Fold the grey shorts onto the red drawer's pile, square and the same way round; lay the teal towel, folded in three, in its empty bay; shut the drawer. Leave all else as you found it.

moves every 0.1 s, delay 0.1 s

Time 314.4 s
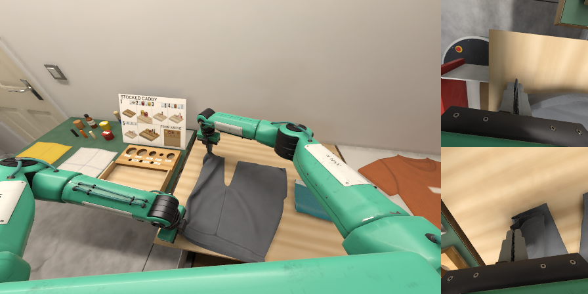C545 R487650394501600500594500465003e560581338 L461664295500600500522500597004e373582302

R488479505500491501500
R493486503500494500500
hold
hold
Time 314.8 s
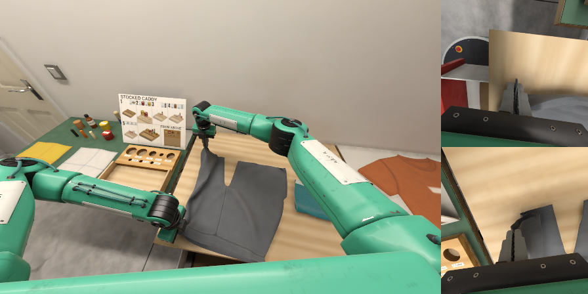C545 R483643396500600500597500476003e555576338 L461664295500600500522500597004e373582302

hold
hold
hold
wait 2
R501489500 L503492498500506500500
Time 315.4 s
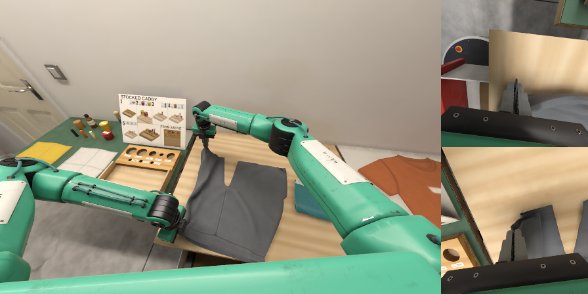C545 R483644396500600500597500476003e555576338 L461664295500600500522500597004e373582302

R502478502500499500500 L504486497500513500500
R503472502500498500500 L506483496500515501500
R503474501 L507483496500515501500
R503475501500499500500 L509483495500516500500
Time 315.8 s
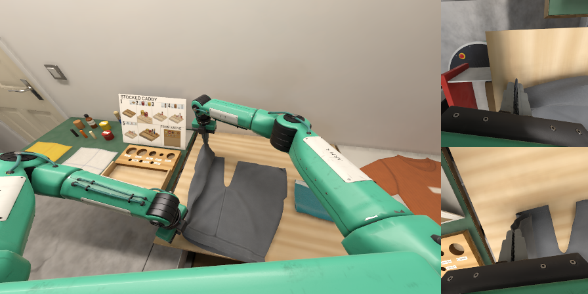C545 R483635397500600500597500477003e556573339 L463659294500600500538500592004e375579304

R504475501500499500500 L509483496500516500500
R504476500 L510484496500516500500
R504477499500499500500 L511483495500517500500e513484513
R507477498 L512483495500517500500
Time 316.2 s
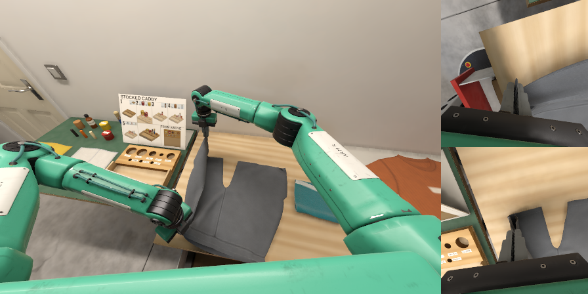C545 R484626398500600500598500478003e557568339 L467652292500600500559500581004e379574309

R510477497500499500500 L513483495500517500500
R515477496500499500500 L515483495500518500500
R519478495500499500500 L518483494500519500500
R522479494500499500500 L519483494500519500500
